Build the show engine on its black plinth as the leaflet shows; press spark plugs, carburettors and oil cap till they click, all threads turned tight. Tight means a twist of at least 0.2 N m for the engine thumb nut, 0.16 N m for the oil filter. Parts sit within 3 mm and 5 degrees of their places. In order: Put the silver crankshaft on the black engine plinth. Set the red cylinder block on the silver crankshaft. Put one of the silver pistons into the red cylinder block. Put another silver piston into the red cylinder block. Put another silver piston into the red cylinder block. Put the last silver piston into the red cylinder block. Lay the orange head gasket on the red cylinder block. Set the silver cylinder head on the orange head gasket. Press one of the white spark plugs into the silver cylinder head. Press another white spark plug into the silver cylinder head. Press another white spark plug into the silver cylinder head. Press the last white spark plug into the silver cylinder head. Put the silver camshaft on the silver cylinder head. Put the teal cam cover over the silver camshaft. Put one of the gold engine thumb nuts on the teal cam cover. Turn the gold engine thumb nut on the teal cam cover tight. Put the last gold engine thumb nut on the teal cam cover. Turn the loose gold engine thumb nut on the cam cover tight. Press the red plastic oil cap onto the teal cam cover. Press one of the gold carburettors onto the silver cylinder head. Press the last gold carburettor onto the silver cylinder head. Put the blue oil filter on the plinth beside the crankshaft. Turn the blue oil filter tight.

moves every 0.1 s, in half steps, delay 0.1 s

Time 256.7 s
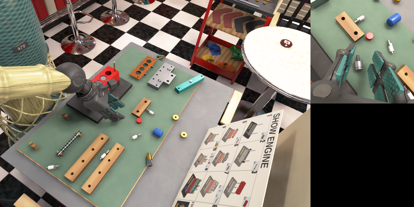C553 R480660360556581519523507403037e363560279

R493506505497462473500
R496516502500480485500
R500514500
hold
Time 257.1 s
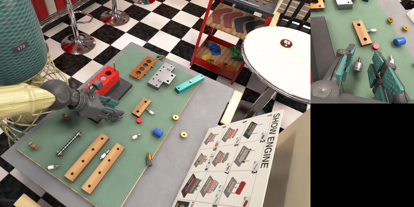C553 R478661361563571532547499411037e358567274

R500500500500500500500
hold
R501502502
R501512502500502500500
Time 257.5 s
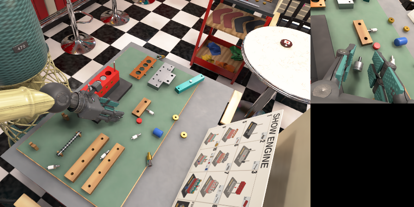C553 R478662361563570533547499412037e358567274

R501524502498504501500
R501534502
R503534501
R500528500
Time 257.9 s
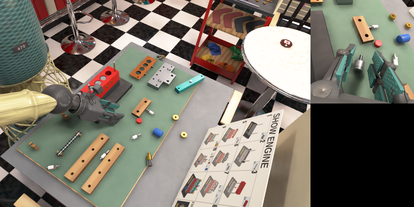C553 R478667361563571531545499411037e360573272

R500518500
hold
hold
hold
